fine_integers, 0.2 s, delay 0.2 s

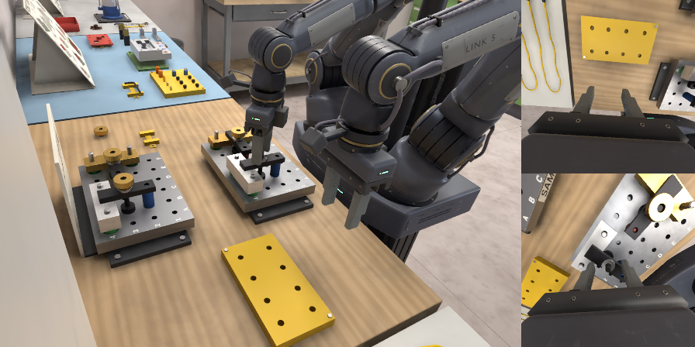R 381 8 115, 0 0 -100, -73 -68 0, 49. L 389 280 172, 0 0 -100, 0 -100 0, 50. Base. Camera 733 600 540, -42 -70 -57, -88 46 8
38064,834,11475,28798,-12461,5,4913,38853,28039,17220,-31409,37,5,5023,0,0,0

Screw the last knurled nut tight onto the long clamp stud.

42165,-4812,12151,29208,-11435,61,4911,38893,28039,17207,-31409,37,10,5024,25,-11,0
